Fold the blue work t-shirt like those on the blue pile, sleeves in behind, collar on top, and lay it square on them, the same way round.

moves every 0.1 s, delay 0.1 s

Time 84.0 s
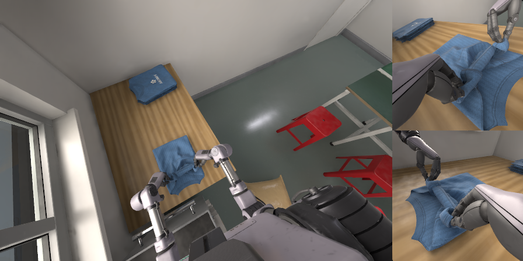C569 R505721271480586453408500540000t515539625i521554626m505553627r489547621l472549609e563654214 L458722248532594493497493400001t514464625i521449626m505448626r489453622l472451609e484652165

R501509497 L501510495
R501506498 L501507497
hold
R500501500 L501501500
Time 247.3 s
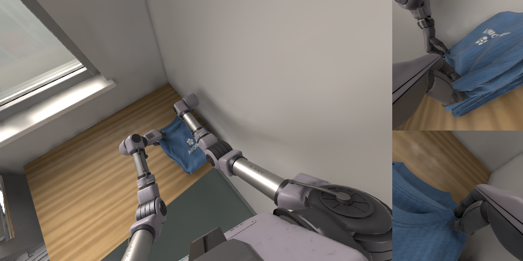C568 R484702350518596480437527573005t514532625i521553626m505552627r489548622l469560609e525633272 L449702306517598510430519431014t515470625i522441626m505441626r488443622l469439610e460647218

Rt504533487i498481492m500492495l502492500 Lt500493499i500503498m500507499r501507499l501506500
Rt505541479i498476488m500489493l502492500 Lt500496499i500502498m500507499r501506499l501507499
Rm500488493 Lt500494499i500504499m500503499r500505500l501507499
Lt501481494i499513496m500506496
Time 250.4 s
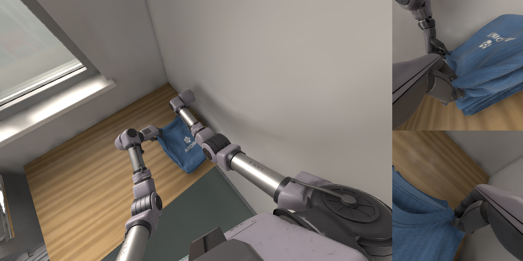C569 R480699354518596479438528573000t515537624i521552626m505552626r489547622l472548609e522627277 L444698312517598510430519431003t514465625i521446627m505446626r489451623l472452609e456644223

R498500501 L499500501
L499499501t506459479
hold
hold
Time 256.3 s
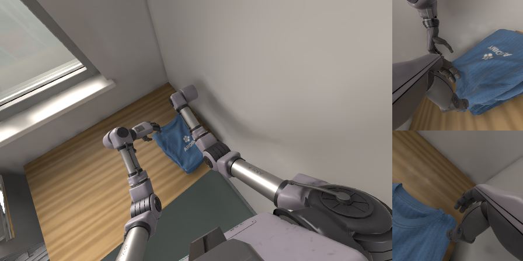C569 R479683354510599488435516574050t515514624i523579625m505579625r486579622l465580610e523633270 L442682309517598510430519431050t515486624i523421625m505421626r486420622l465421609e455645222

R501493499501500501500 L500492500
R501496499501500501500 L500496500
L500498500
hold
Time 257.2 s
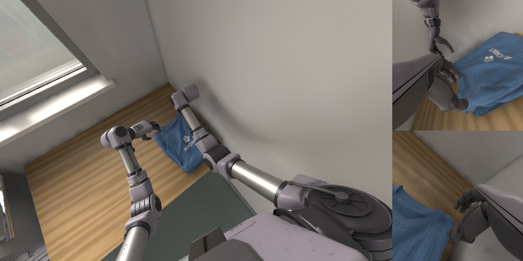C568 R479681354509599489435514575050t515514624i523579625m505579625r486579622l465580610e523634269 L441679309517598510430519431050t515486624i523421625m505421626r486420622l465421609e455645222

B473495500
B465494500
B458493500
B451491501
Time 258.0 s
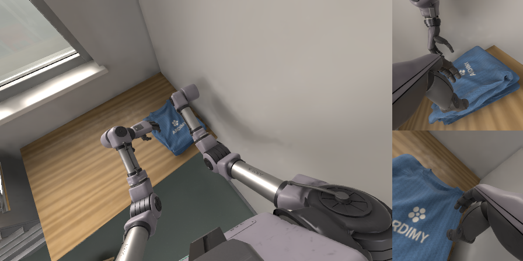C568 R479680354509599489435514575050t515514624i523579625m505579625r486579622l465580610e521634271 L441679309517598510430519431050t515486624i523421625m505421626r486420622l465421609e453645225

B432488501
B432488500
B432488500
B435489501
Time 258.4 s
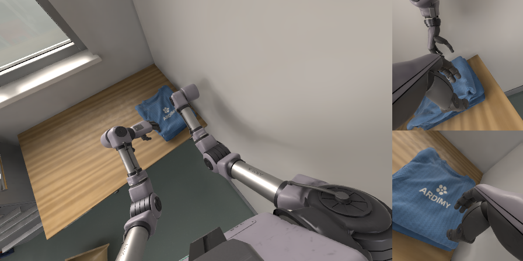C569 R479680354509599489435514575050t515514624i523579625m505579625r486579622l465580610e521634271 L441679309517598510430519431050t515486624i523421625m505421626r486420622l465421609e453645225

B438489501
B442490500
L500500501 B447491500
B453492500
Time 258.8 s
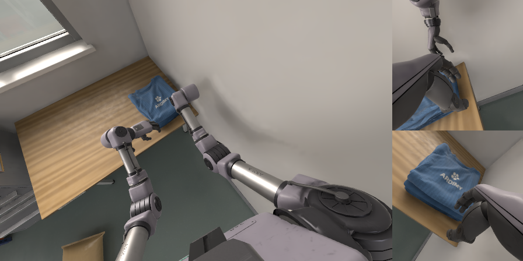C569 R479681354509599489435514575050t515514624i523579625m505579625r486579622l465580610e521634271 L442679309517598510430519431050t515486624i523421625m505421626r486420622l465421609e454645225

B461493501
B469495501
B477496500
B486497500
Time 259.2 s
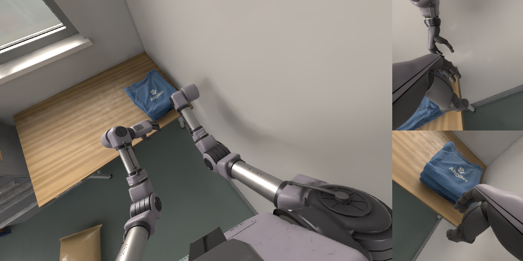C569 R479681354509599489435514575050t515514624i523579625m505579625r486579622l465580610e522634270 L442679309517598510430519431050t515486624i523421625m505421626r486420622l465420609e455645223

hold
hold
hold
hold
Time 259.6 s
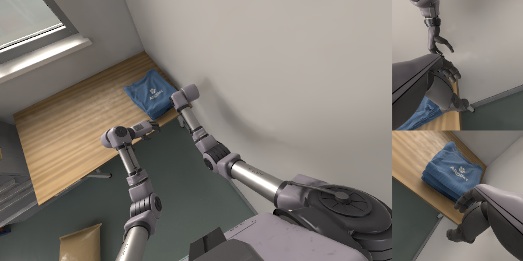C568 R479680354509599490435514575050t515514624i523579625m505579625r486579622l465580610e523634268 L441679310517598510430519431050t515486624i523421625m505421626r486420622l465421609e456645222

hold
hold
hold
hold
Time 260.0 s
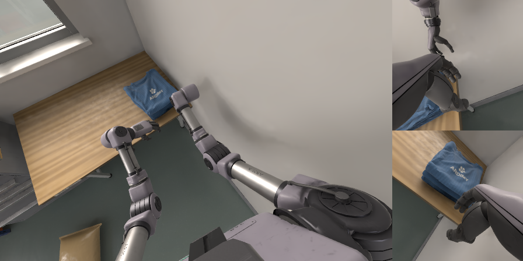C569 R479681354509599489435514575050t515514624i523579625m505579625r486579622l465580610e523634268 L441679309517598510430519431050t515486624i523421625m505421626r486420622l465421609e455645222

hold
hold
hold
hold
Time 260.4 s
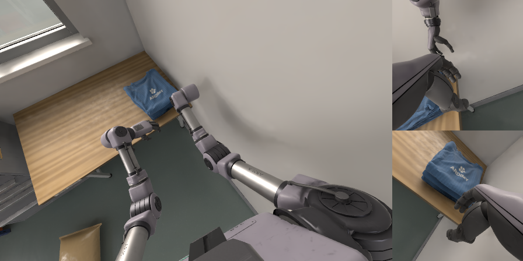C569 R479681354509599489435514575050t515514624i523579625m505579625r486579622l465580610e523634268 L442679309517598510430519431050t515486624i523421625m505421626r486420622l465421609e455645222

hold
hold
hold
hold
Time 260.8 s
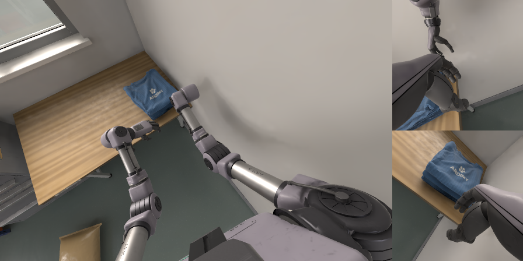C569 R479681354509599489435514575050t515514624i523579625m505579625r486579622l465580610e523634268 L442679309517598510430519431050t515486624i523421625m505421626r486420622l465421609e455645222

done
